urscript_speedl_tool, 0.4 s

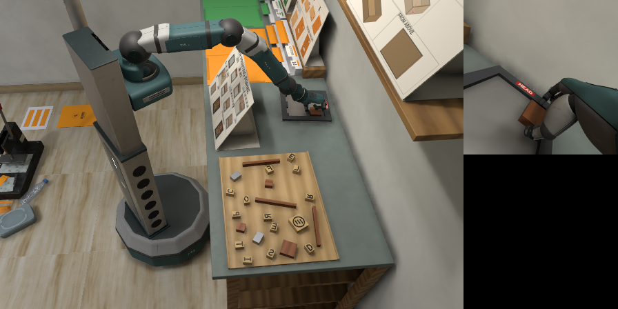R 393 1140 1203, 22 97 12, 98 -22 -3, 35, tips 15 12 125, 15 81 125, 6 44 74. Base. Camera 1172, 0 77 63, 100 0 0

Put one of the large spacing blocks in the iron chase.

speedl(in_tool([-0.001, 0.037, -0.001, -0.15, 0.02, -0.01]), a=5)
rq_move(162)
set_thumb([0.000, 0.000, 0.000])
set_index([0.000, 0.000, 0.000])
set_middle([0.000, 0.000, 0.000])
set_base([0.000, 0.000, 0.000])
